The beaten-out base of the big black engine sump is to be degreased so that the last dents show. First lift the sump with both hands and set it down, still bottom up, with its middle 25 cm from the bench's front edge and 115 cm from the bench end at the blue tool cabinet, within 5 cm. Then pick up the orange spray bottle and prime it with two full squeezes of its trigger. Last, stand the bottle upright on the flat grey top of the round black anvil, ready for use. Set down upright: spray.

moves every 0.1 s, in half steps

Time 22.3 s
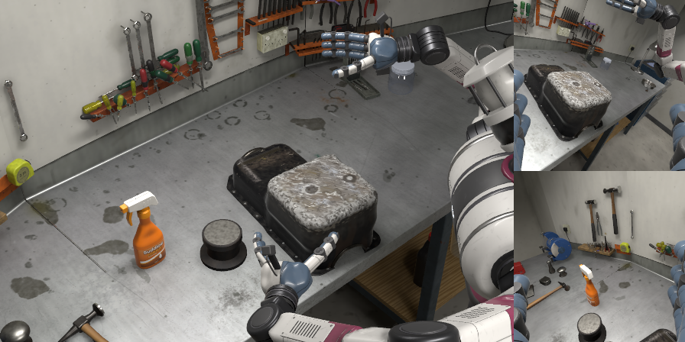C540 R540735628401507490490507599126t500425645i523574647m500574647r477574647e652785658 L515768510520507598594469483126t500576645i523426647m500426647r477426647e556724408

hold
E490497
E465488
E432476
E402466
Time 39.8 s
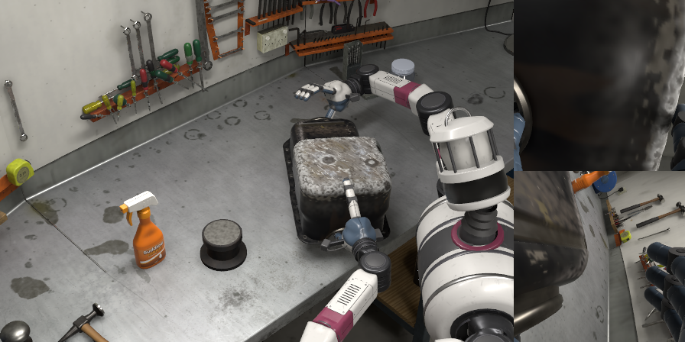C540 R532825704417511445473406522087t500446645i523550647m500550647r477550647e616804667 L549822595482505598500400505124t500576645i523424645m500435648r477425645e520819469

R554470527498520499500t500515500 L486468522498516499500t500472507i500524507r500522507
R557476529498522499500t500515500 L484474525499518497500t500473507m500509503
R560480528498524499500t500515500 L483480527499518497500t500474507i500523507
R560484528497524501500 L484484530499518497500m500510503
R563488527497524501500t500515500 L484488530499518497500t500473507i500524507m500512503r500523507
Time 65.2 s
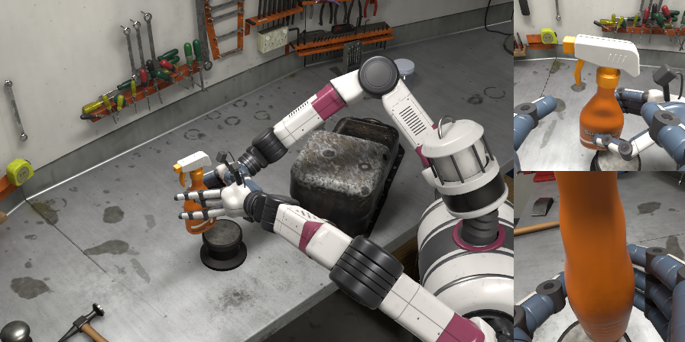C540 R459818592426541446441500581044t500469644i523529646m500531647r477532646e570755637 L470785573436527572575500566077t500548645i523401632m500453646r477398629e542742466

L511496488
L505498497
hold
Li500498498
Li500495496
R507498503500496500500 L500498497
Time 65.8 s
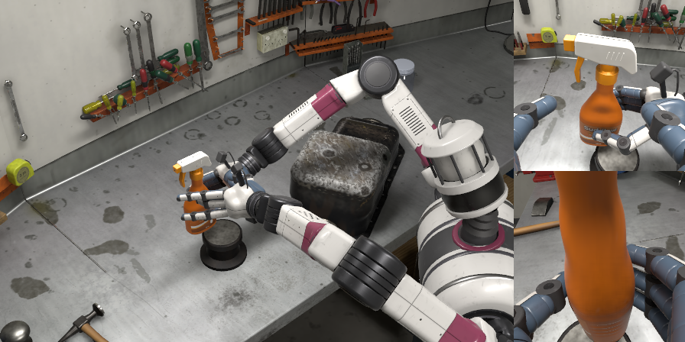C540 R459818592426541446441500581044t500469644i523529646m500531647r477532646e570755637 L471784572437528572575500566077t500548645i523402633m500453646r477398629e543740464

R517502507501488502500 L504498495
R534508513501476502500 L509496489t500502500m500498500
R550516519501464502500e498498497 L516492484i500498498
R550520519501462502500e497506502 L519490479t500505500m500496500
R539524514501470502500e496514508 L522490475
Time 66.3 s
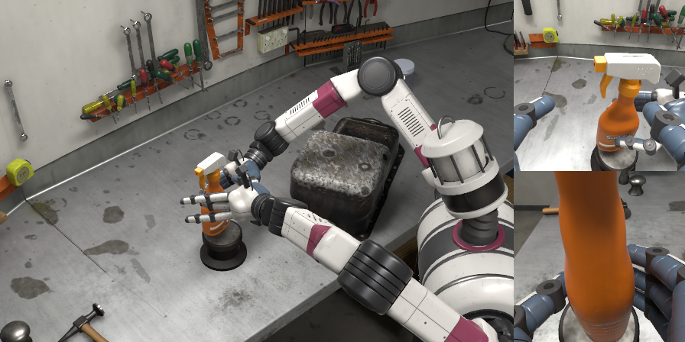C540 R469822595441540430423498563044t500469644i523529646m500531647r477532646e570754637 L475783568436528572575500566083t500551645i523399631m500451646r477398629e545739461

R524526510501482502500e493516507 L523490474t500506500i500497498m500495500
R511526505 L525488473t500504500
R503518500 L525490473t500505500i500498498m500495500
R502512499 L525488473t500504500m500496500
R502506499 L523490474t500505500m500495500
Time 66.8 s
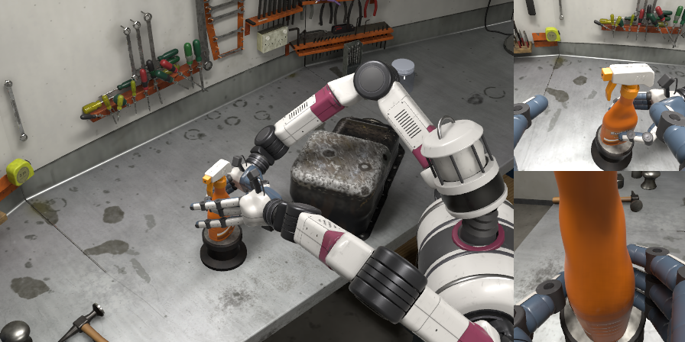C540 R472828596445540427419498559044t500469644i523529646m500531647r477532646e569758639 L481780561436528572575500566095t500557645i523397629m500444646r477398629e550735453

L520490476
L516494481t500503500m500497500
L511496488t500502500
L505496494
L503498498
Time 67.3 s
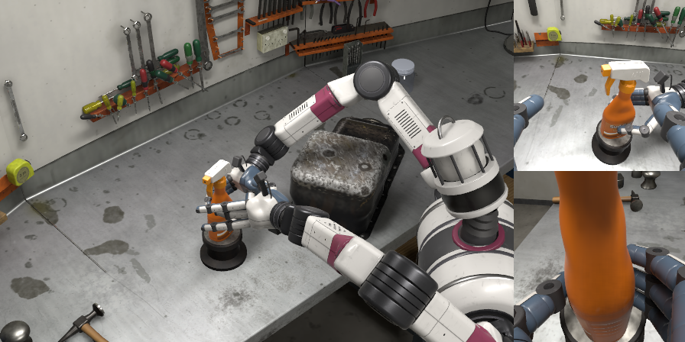C540 R472828596445540427420498559044t500469644i523530646m500531647r477532646e568758639 L484779558436528572575500566101t500560645i523397629m500441646r477398629e553733449

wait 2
L500500500
R500502500t500524492i500486496m500485496r500486497
Rt500508498i500495499m500495499r500495499
Rt500499500i500501500m500501500r500501500
Rt500498500i500502500m500502500r500502500
Rt500497500i500503500m500503500r500503500
Rt500496500i500503500m500504500r500504500
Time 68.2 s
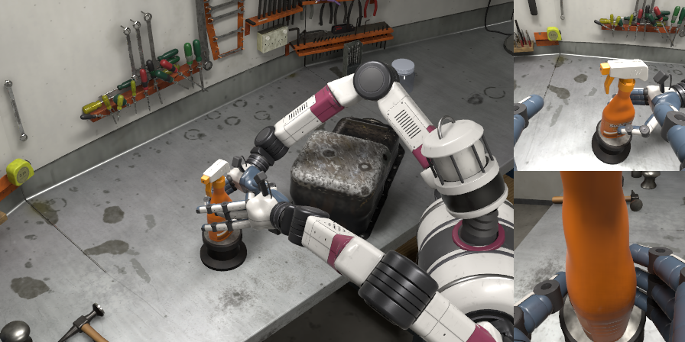C540 R472828596445540427420498559049t500467644i523532647m500533647r477534646e568758639 L484779558437528572575500566102t500560645i523397629m500441646r477398629e553733449

Rt500490500i500510500m500509500r500509500
R500498500t500492500i500509500m500507500r500507500
Ri500506500r500504500
hold
R501498502t500498500i500501500r500501500
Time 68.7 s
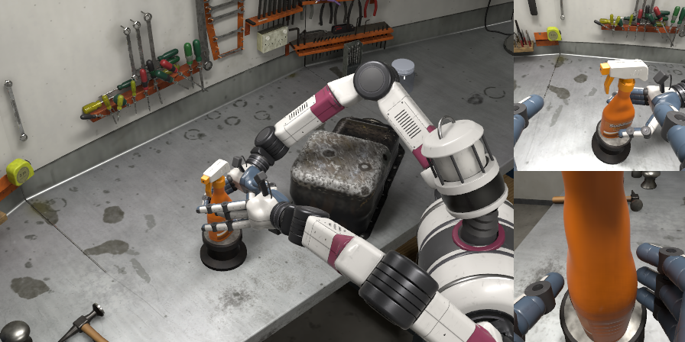C540 R472828596445540427420498559066t500458644i523541647m500541647r477541646e568758639 L484779558437528572575500566102t500560645i523397629m500441646r477398629e553733449

R505494507
R510490515t500497500i500502500m500502500r500502500
R522480528
R532472541t500496500i500504500m500504500r500503500
R540464553i500503500r500503500
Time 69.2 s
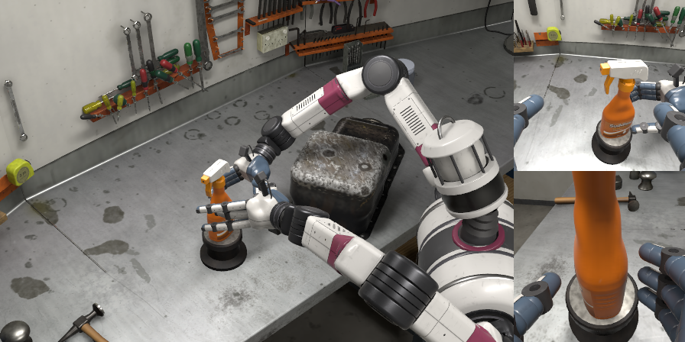C540 R477823603445540427420498560072t500455644i523544647m500544647r477544646e574756641 L484779558437528572575500566102t500560645i523397629m500441646r477398629e553733449

R543460558t500496500i500503500m500503500r500504500
R544458559i500503500m500503500
R544458559t500496500i500503500m500503500r500503500
R542462556i500503500m500503500r500503500e540480504
R536468548t500497500i500503500m500503500r500503500e532482500
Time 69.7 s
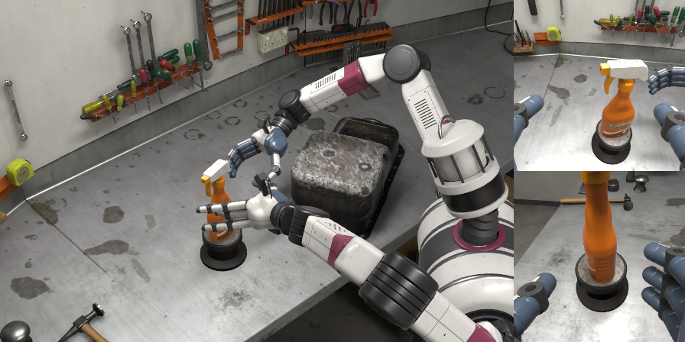C540 R488813618445540427420498560080t500450645i523548647m500548647r477548647e587750644 L484779558437528572575500566102t500560645i523397629m500441646r477398629e553733449

R526476533
R515486521
R508492511
hold
hold
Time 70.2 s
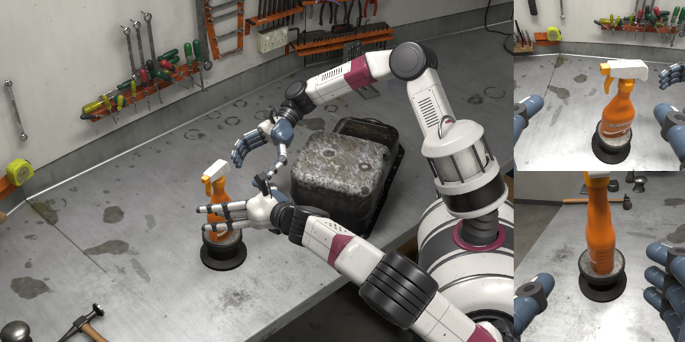C540 R492810622445540427420498559083t500449645i523550647m500549647r477549647e591749644 L484779558437528572575500566102t500560645i523397629m500441646r477398629e553733449

hold
hold
hold
hold
hold
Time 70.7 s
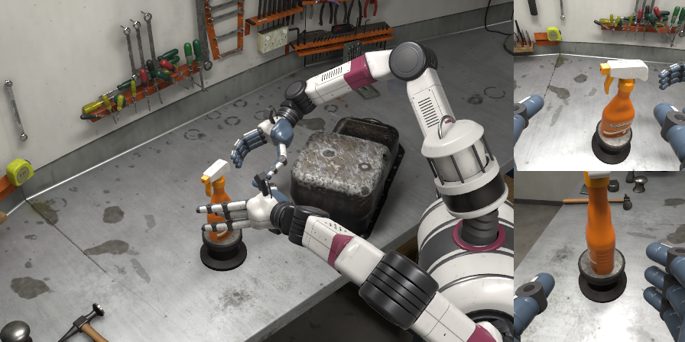C540 R491810622445540427420498559083t500449645i523550647m500549647r477549647e590749644 L484779558437528572575500566102t500560645i523397629m500441646r477398629e553733449

hold
hold
hold
hold
hold
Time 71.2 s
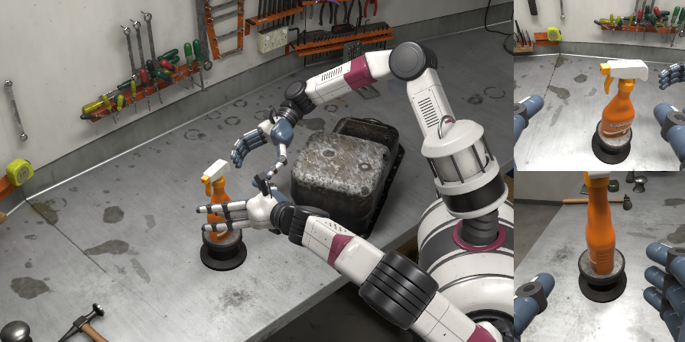C540 R491810622445540427420498559083t500449645i523550647m500549647r477549647e590749644 L484779558437528572575500566102t500560645i523397629m500441646r477398629e553733449

done
